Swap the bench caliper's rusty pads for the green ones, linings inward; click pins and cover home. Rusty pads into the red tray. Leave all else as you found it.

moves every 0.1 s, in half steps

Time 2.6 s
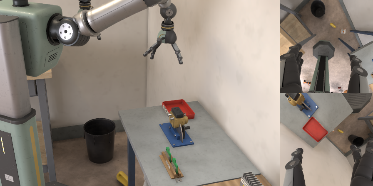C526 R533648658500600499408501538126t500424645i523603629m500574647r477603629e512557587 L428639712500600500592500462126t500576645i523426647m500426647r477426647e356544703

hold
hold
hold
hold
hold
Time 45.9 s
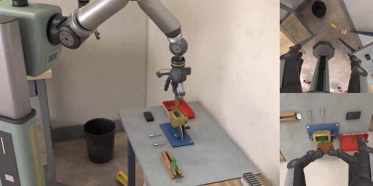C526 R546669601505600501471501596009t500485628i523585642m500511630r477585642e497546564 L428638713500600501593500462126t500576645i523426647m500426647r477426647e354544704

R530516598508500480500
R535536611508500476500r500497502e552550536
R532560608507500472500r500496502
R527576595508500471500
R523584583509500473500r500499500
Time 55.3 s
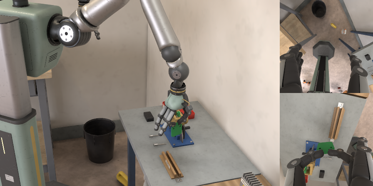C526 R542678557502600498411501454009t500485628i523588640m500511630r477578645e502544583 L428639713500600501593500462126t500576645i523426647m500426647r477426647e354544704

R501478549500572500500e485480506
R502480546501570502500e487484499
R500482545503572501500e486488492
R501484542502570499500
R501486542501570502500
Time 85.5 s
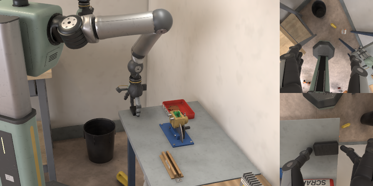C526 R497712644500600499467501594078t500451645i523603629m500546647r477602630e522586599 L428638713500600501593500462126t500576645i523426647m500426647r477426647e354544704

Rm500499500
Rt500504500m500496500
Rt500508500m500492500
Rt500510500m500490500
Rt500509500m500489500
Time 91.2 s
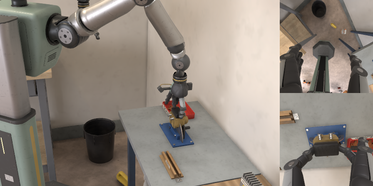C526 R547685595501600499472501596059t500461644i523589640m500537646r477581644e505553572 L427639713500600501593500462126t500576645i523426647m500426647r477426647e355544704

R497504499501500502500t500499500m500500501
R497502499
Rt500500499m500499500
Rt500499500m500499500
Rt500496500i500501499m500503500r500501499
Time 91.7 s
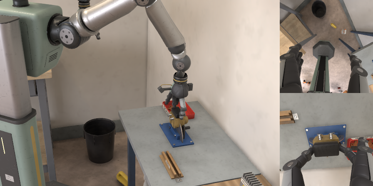C526 R547686595500600500472500596064t500458644i523589640m500540646r477581644e505553572 L428638713500600501593500462126t500576645i523426647m500426647r477426647e354544704

R496494500t500492501i500507495m500508500r500511493
R496484500t500488501i500508494m500511500r500514492
R495468498t500488501i500508494m500511500r500513491
R490442495t500489500i500507494m500511500r500511491e472458504
R481424494t500492500i500507494m500508500r500507494
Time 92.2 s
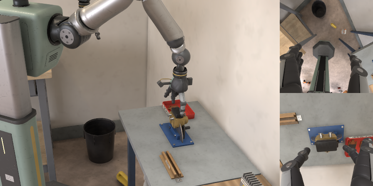C526 R546679594500600500472500596091t500445645i523597634m500553647r477595636e501547572 L428638713500600501593501462126t500576645i523426647m500426647r477426647e354544704

R474422493i500504497r500509492
R471436492i500504496
R478454491i500503497r500504496
R485470495r500504496e480488486
R490480497e489498483
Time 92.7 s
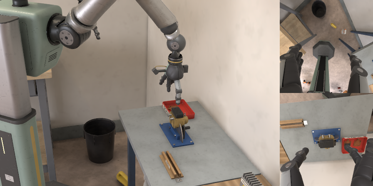C526 R540664593500600500472500596100t500441645i523602629m500558647r477599632e490537569 L428638713500600501593500462126t500576645i523426647m500426647r477426647e354544704

R495486498r500504496e494504485
R495490498e499506485
Re501508487
hold
R497498499
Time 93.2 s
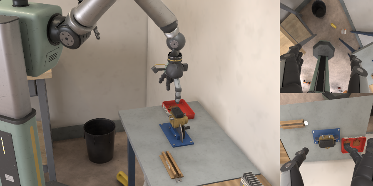C526 R539662592500600500472500596100t500440645i523602629m500558647r477599633e489537565 L428638713500600501593500462126t500576645i523426647m500426647r477426647e354544704

Rr500504496
hold
hold
Rr500504496
hold
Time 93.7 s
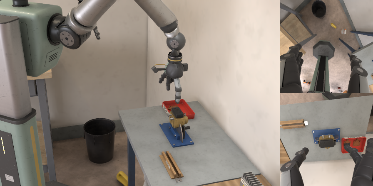C526 R539662592500600500472500596100t500440645i523602629m500558647r477598633e489537565 L428638713500600501593500462126t500576645i523426647m500426647r477426647e354544704

hold
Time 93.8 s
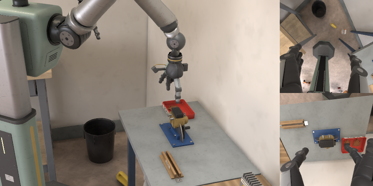C526 R539662592500600500472500596100t500440645i523602629m500558647r477598633e489537565 L428638713500600501593500462126t500576645i523426647m500426647r477426647e354544704

Rr500504496
hold
hold
hold
Rr500504496
hold
hold
hold
Rr500504496
hold
hold
hold
Rr500504496
hold
hold
hold
Rr500504497
hold
hold
Rr500504496
hold
Rr500504497
Rr500503498
Rr500503497
hold
Rr500502498
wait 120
done
